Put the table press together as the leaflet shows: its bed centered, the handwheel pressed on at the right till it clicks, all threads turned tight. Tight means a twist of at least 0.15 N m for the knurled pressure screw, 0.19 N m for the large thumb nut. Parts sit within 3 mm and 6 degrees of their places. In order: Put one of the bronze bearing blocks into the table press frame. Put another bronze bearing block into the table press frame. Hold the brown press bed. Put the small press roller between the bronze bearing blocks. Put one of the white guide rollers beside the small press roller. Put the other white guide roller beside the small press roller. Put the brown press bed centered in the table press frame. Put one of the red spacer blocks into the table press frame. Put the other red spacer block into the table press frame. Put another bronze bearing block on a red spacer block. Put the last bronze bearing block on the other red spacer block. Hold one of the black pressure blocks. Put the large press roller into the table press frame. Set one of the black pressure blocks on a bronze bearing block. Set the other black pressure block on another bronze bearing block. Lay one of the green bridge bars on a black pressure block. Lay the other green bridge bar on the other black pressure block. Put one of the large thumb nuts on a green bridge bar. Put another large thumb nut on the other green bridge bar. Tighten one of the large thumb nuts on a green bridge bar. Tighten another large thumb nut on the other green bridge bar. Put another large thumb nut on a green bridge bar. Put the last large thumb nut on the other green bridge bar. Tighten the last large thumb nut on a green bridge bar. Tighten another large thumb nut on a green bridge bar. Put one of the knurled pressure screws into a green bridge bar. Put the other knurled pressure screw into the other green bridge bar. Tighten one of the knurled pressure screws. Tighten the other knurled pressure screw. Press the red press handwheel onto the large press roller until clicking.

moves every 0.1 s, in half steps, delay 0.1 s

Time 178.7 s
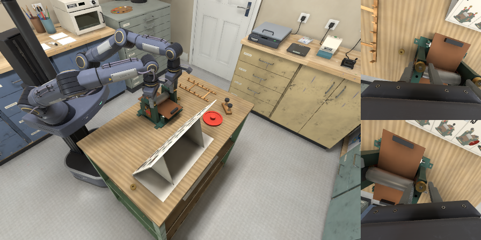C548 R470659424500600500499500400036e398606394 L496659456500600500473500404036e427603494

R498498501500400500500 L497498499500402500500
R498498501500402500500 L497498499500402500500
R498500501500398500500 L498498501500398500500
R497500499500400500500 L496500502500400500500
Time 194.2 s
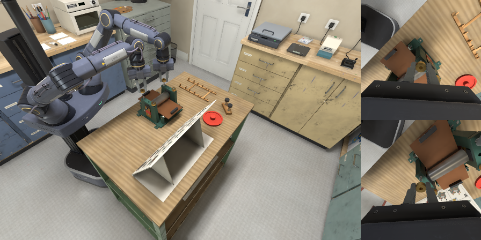C548 R455650437507598480594500535023e395601394 L481652468500600501599500511025e412583503

hold
hold
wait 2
R496498497
L497498499
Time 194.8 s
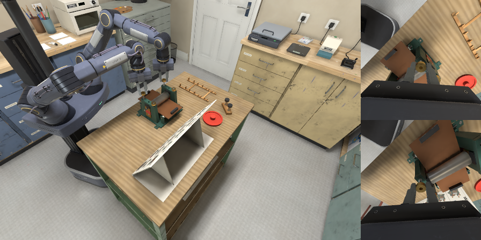C548 R455652437508598480593500536023e395601393 L481652468500600501599500511025e412583503

R496498497
hold
hold
L497498499
R497502499 L497502499
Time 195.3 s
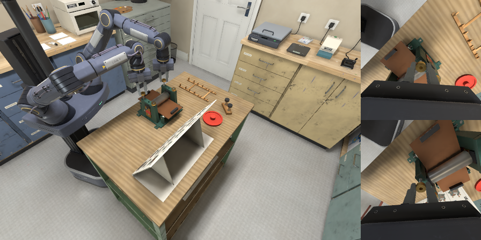C548 R455652436508598480593500536023e395601393 L481652468500600501599500511025e412583503

R499510498501500502500 L498508496
R499516498 L498514496
R497516499 L497514499
R497514499 L497514499
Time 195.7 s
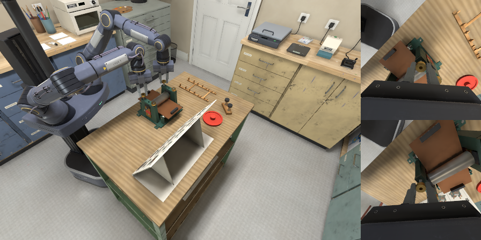C548 R455655436507598481593500536023e396602392 L481655468500600501599500511025e412584503

R497516499 L497514499497500499500
R498514501 L497512499
L497506499
R497500499 L497500499
